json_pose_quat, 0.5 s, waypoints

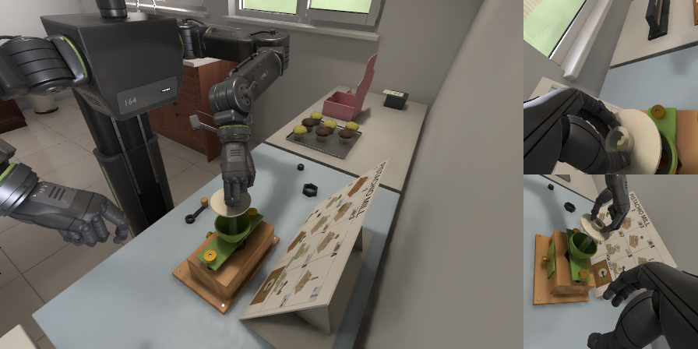R 439 -344 272, 0 0 -100, 67 74 0, 41, tips 13 13 104, 20 66 105, 5 66 105, -9 34 55, -18 33 50. L 515 -117 230, -1 0 -100, -69 72 1, 23, tips 13 -20 105, 20 -57 106, 5 -55 105, -9 -36 47, -18 -35 43. Base. Camera 771 -409 591, -42 67 -62, 83 56 4
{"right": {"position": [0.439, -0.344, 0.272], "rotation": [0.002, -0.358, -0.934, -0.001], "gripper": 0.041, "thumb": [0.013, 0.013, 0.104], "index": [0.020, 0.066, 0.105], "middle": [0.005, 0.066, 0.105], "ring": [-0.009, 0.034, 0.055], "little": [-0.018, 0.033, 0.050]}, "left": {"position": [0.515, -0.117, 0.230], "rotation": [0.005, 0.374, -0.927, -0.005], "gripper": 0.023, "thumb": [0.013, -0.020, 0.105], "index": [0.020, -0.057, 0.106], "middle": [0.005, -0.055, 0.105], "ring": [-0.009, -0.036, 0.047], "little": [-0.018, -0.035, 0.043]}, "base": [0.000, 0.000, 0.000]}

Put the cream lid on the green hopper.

{"right": {"position": [0.439, -0.343, 0.272], "ring": [-0.009, 0.034, 0.056], "little": [-0.018, 0.033, 0.049]}, "left": {"position": [0.521, -0.121, 0.222], "rotation": [0.005, 0.386, -0.922, 0.006], "gripper": 0.008, "thumb": [0.015, -0.042, 0.098], "index": [0.018, -0.045, 0.102], "middle": [0.004, -0.045, 0.102]}}
